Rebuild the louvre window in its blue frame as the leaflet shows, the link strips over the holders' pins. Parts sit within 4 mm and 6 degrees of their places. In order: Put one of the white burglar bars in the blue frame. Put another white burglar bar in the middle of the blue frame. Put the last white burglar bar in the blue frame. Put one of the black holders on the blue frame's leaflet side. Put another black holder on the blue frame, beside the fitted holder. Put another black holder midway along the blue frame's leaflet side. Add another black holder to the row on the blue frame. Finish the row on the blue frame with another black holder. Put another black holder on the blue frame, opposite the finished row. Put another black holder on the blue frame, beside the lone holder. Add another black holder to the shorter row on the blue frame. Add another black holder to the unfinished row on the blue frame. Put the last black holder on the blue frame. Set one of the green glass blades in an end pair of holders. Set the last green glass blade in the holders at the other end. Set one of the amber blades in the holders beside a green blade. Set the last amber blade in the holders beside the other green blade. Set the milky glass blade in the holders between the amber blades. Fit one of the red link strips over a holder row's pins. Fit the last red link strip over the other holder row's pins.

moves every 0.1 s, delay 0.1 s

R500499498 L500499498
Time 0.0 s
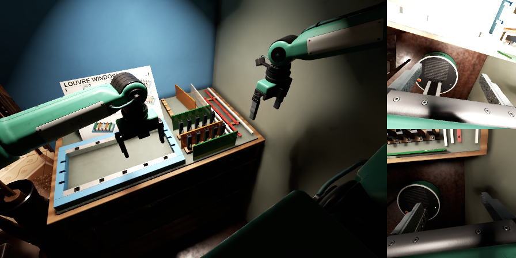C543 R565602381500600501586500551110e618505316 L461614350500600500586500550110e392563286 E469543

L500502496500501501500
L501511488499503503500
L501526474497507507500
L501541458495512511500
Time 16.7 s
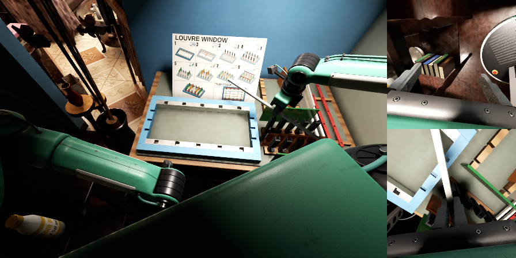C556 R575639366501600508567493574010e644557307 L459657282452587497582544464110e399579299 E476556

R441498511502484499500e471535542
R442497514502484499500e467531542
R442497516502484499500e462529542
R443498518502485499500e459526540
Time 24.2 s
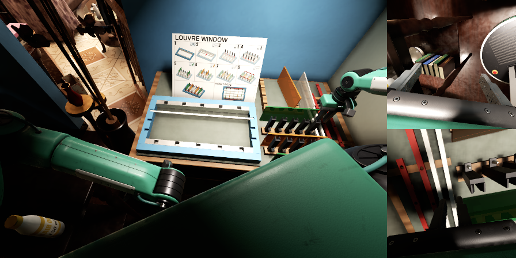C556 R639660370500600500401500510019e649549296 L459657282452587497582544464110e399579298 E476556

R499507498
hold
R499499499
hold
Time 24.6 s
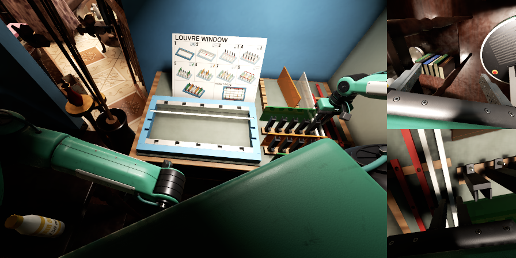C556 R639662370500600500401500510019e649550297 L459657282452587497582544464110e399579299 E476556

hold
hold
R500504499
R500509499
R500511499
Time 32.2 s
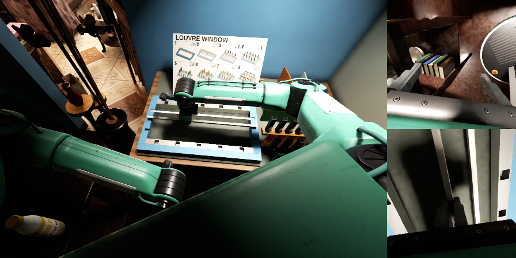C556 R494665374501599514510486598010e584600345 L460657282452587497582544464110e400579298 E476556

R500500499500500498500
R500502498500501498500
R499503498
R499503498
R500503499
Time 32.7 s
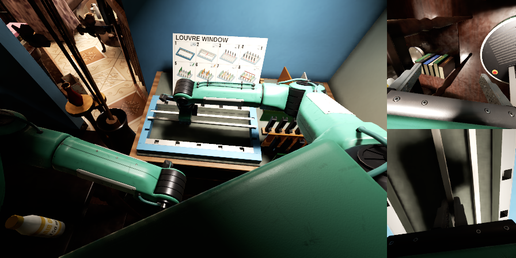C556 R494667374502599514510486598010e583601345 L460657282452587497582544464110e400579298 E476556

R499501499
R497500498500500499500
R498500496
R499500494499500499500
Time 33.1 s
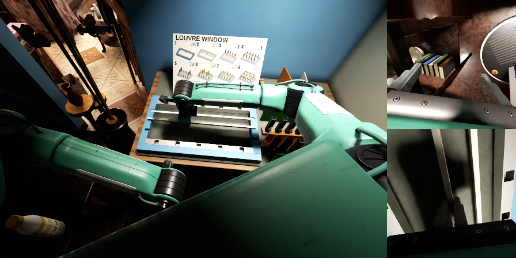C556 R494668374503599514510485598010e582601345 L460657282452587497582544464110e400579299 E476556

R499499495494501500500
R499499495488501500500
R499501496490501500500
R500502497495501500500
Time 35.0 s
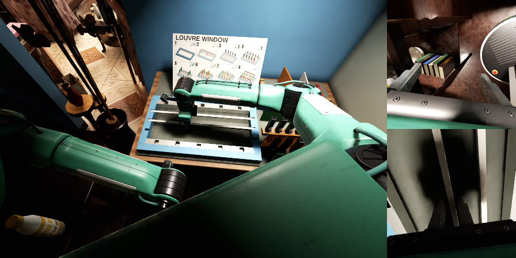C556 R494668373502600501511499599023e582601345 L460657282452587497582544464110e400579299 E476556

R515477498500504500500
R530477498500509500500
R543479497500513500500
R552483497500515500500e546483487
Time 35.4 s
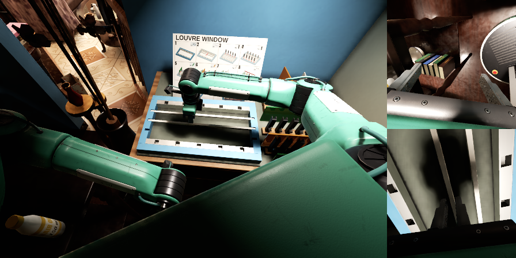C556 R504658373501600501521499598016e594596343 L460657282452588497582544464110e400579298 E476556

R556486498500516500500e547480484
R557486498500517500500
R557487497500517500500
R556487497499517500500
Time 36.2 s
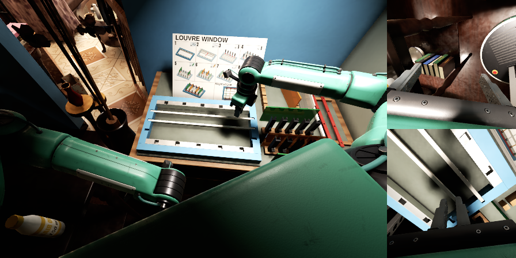C556 R554647372500600501566499575016e633574321 L460657282452587497582544464110e400579298 E476556

R556487498500517500500
R557487498500517500500
R557487498500517500500
R557487497500517500500
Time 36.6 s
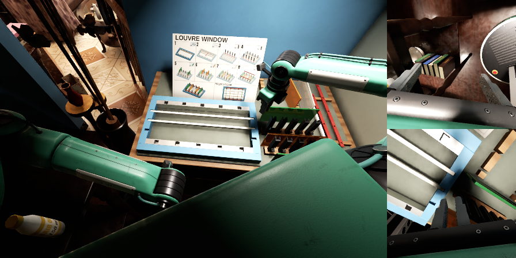C556 R579642371501600500583499555016e644558307 L459657282452587497582544464110e399579299 E476556

R557487497500517500500
R556487497500517500500
R556487497500517500500e508477476
R557487497500517499500e506481478
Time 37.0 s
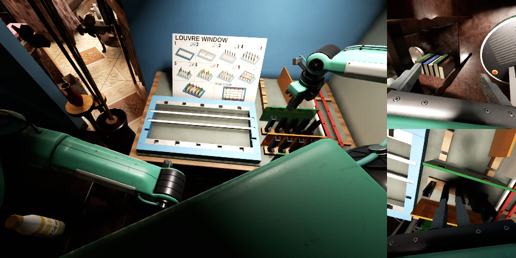C556 R604637370500600500595500531016e649544295 L459657282452587497582544464110e399579299 E476556

R557488498501516500500
R555492497500516500500
R551498498500516500500
R544512498500513499500
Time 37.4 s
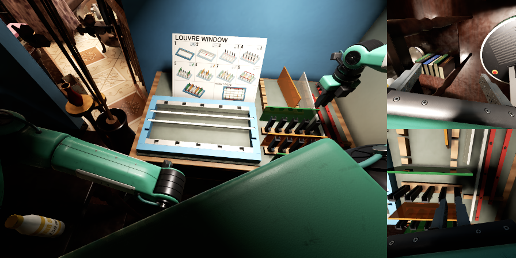C556 R629633370500600500600500507016e650537288 L459657282452587497582544464110e399579299 E476556

R536526498500510499500
R525539498500508500500
R516547498500505500500
R509545499501503499500
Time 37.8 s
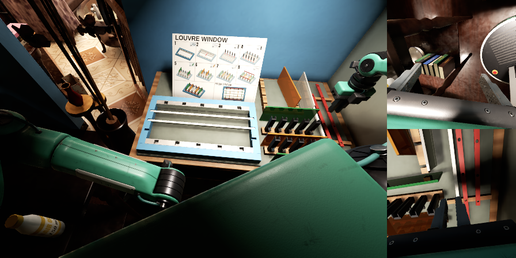C556 R644647369500600500600500492016e650542293 L459657282452587497582544464110e399579299 E476556

R503536499
R500525498
R499515498
R500506498500500500500
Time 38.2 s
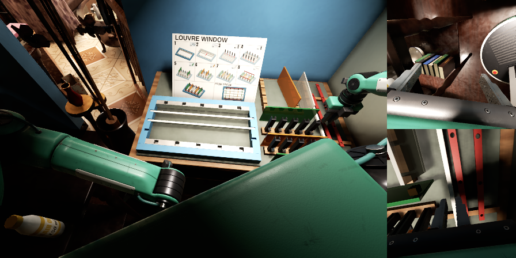C556 R645661369501600501600499490016e648547297 L459657282452587497582544464110e399579298 E476556

hold
hold
hold
R499504499
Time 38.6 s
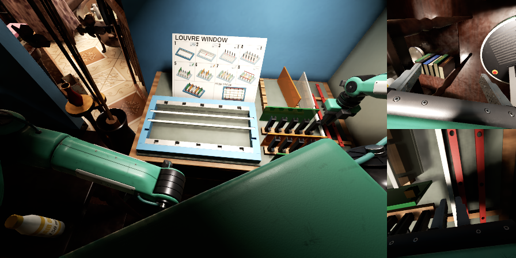C556 R645662369500600500600500490016e648547297 L459657282452587497582544464110e399579299 E476556

R500510498
R500511498
R500508499
R499504499
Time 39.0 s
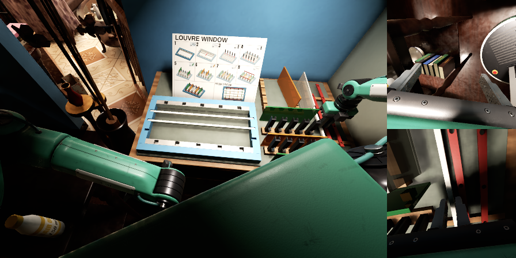C556 R646667369500600500600500490016e648550299 L459657282452587497582544464110e399579298 E476556

hold
hold
hold
R500501499
R499503498
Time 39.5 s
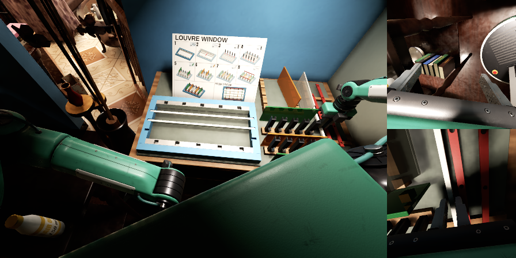C556 R646668369500600500600500490016e648550300 L459657282452587497582544464110e399579299 E476556

R497503498
R497502499
R498502499
R499503499
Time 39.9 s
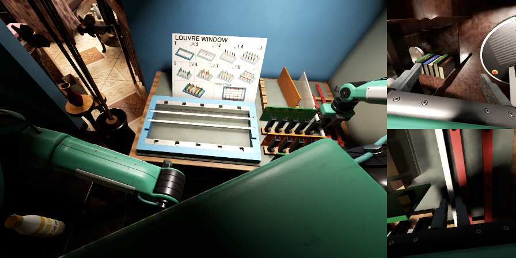C556 R645670369500600501600500490016e647551300 L459657282452587497582544464110e399579299 E476556

R499504499
R499505499
R499504499
R499502498
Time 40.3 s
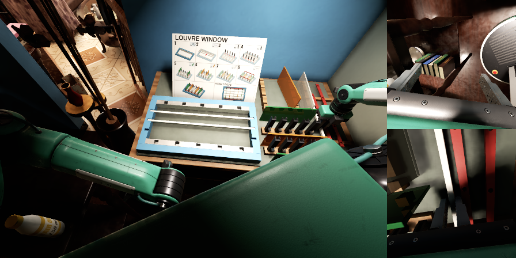C556 R645672369500600500600500490016e647553301 L459657282452587497582544464110e399579299 E476556

hold
hold
R500498499501500500484
hold
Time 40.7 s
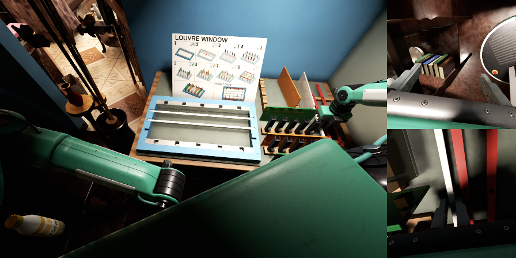C556 R645672369501600501600500490010e647553301 L459657282452587497582544464110e399579299 E476556

hold
R499498499500500500500
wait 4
R500490499
R500481499
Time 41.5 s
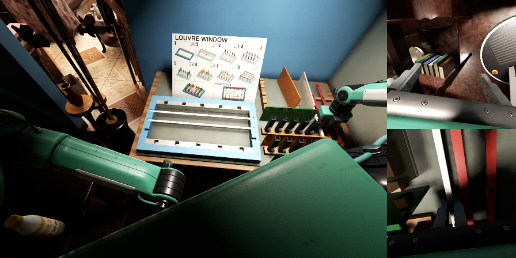C556 R645672369500600501599500490010e647552301 L459657282452587497582544464110e399579298 E476556

R500471499
R499465499
R499470499
R499480499
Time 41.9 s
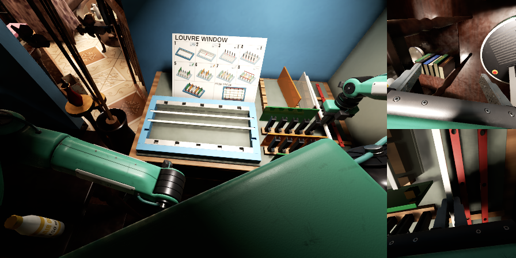C556 R644659369500600500600500490010e649546296 L459657282452587497582544464110e399579299 E476555

R500490499
hold
hold
hold
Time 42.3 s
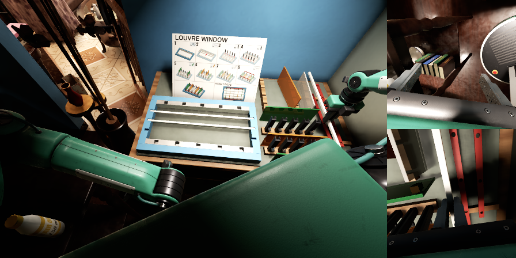C556 R645657369500600500599500490010e649545295 L459657282452587497582544464110e399579298 E476556

R499489499
R498478498
R495465496502498500500e503487487
R491457493502496500500e504484481
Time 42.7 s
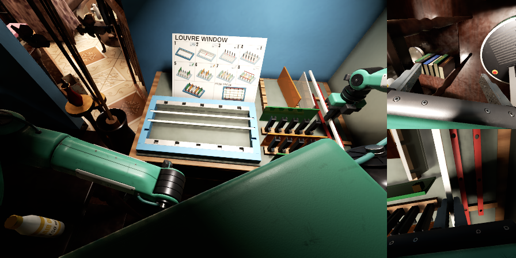C556 R643649368500600501600500491010e649540291 L459657282452587497582544464110e399579298 E476555

R482456488502493500500
R472460482502490500500
R461471476502485499500
R454483473502482499500
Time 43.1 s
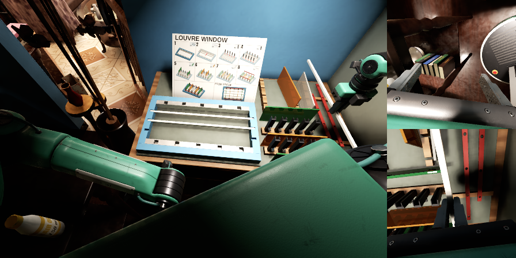C556 R632634362501600503600499508010e650531282 L459657282452587497582544464110e399579299 E476556

R449492472502481499500
R447497471502480500500
R445499473502479500500
R445498477502479499500e500509508
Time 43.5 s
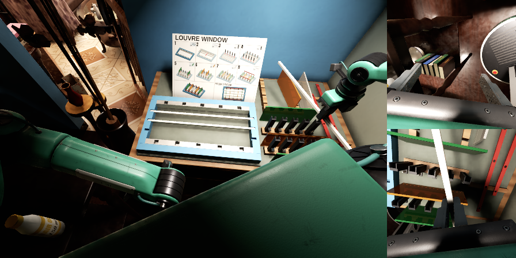C556 R612632351501600505594497534010e650527280 L459657282452587497582544464110e399579299 E476556

R443498481502479499500
R441498485502478499500
R441499489502478499500
R440499494503478499500
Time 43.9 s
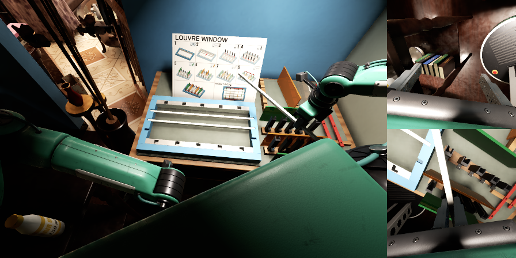C556 R584632344502600508575494566010e650537290 L459657282452587497582544464110e399579299 E476556

R440498500503479499500
R441498505502479499500
R441498511502479499500
R442498515503480499500
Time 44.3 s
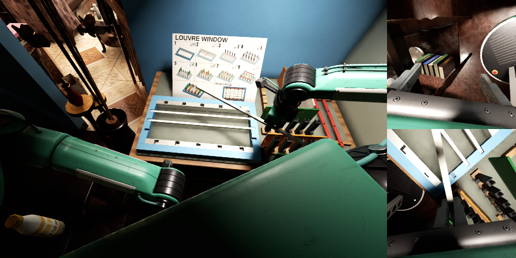C556 R558632346502599510549490587010e643561310 L459657282452587497582544464110e399579299 E476556

R443500517503481499500e461551546
R445505517503481499500e457542542
R451517515502483499500e460537533
R460529511502486500500e465532522
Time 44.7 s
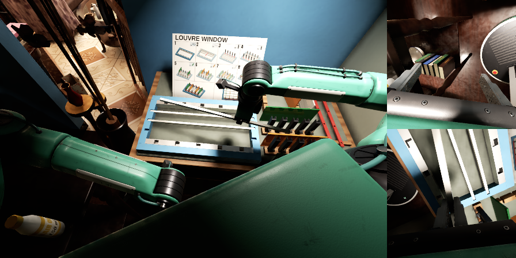C556 R537635353503599513524487596010e624582328 L460657282452587497582544464110e400579298 E476555

R472540507502491500500e475527512
R482547504501494501500
R490545502500496501500
R496537500
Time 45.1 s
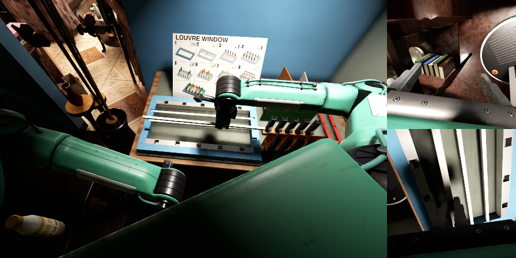C556 R526654357502599514511486598010e615593332 L460657282452587497582544464110e400579298 E476556

R499526498501500501500
R500516498
R501507498
hold
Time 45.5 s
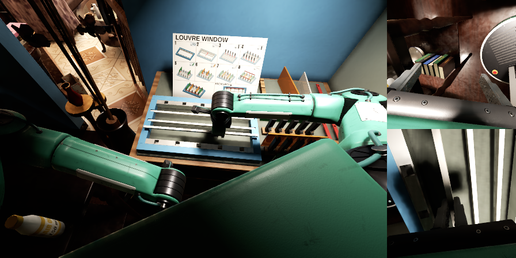C556 R525664357502599515510485598010e614596330 L460657282452587497582544464110e400579299 E476556

R500498499
hold
R499498499500500501500
R500500499500500502500
R500502499
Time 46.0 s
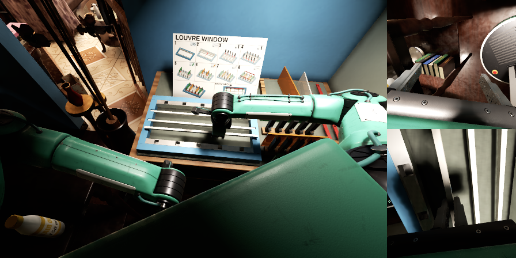C556 R526665357501599515510485598010e614596330 L460657282452587497582544464110e400579299 E476556

R501503498
R500503498
R498502499
R497501499
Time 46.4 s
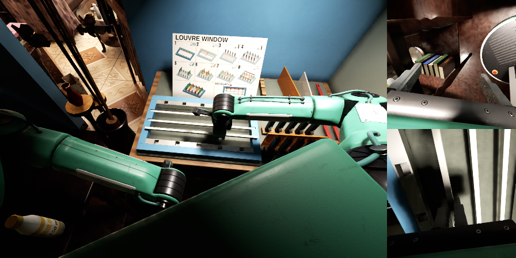C556 R526667358501599515510485598010e614597330 L460657282452587497582544464110e400579299 E476556

R497500498500500501500
R498499496
R499499494498500501500
R500500495493500501500
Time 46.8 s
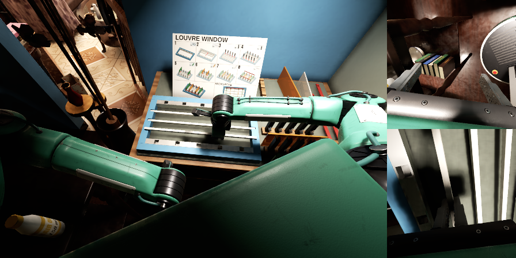C556 R525668357500599514510486598010e614597330 L460657282452587497582544464110e400579299 E476556

R500501496489500502500
R499502497491500502500
R499502498495500501500
R499502498
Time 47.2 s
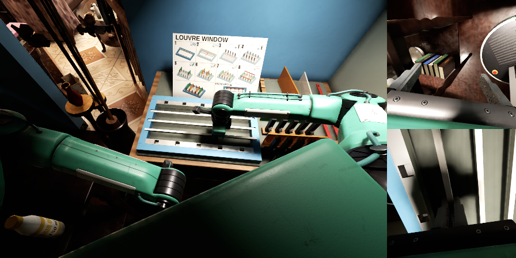C556 R525669356499600502510498599010e613597330 L460657282452587497582544464110e400579298 E476555

R500502499
hold
hold
hold
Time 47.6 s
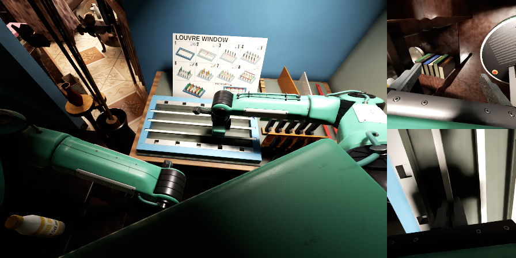C556 R525670356499600501510499599010e613598330 L460657282452587497582544464110e400579299 E476556

R499499499500500500513
hold
hold
hold
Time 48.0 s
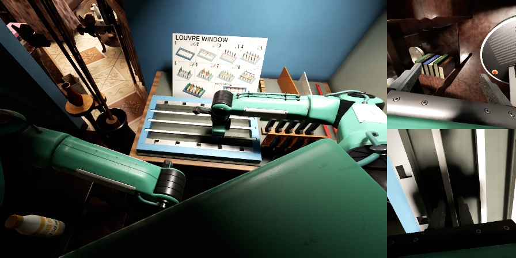C556 R525670357499600500510500599023e613598330 L460657282452587497582544464110e400579299 E476556

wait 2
R500490498500500500507
R501481499500501500500
R506476500500505500500
R514474501500511500500
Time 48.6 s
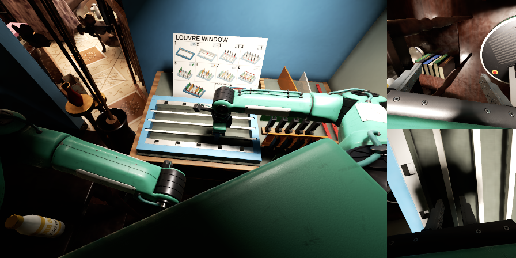C556 R527664357499600500513500599030e615595330 L460657282452587497582544464110e400579299 E476556

R528472503500521500500
R540473505500531500500
R547476506500536499500
R549478507499538499500
